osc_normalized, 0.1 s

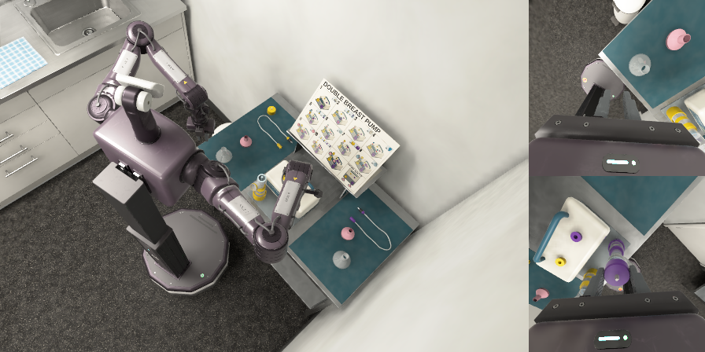R 259 -455 231, 0 0 -100, -87 -49 0, 44. L 320 30 196, -1 -1 -100, 48 -88 1, 22. Base. Camera -289 -578 1553, 40 19 -90, 55 -83 7

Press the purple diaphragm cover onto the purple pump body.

[-0.001, 0.000, -0.027, 0.000, 0.000, 0.000, 0.38, 0.000, 0.000, 0.000, 0.000, 0.000, 0.000, 0.60, 0.000, 0.000, 0.000]
